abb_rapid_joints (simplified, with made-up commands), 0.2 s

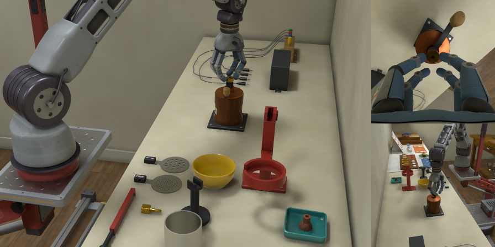R joints -53 43 78 0 60 -162, 664 532 988, -1 0 -100, -82 -58 1, 24, tips 18 -20 147, 18 20 147, -18 14 146, -18 -14 146. Torso joints 435. Camera 855 -997 1619, -19 86 -47, 98 21 0
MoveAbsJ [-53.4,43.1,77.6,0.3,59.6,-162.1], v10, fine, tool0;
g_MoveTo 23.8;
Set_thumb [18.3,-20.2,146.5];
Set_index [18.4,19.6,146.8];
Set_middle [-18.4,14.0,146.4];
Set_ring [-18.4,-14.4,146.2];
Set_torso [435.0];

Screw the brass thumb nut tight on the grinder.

MoveAbsJ [-53.1,43.6,76.6,0.4,60.0,-146.0], v30, fine, tool0;
g_MoveTo 4.3;
Set_thumb [18.3,3.3,136.5];
Set_index [18.4,-12.2,131.2];
Set_middle [-18.4,-13.0,131.1];
Set_ring [-18.4,12.7,131.5];
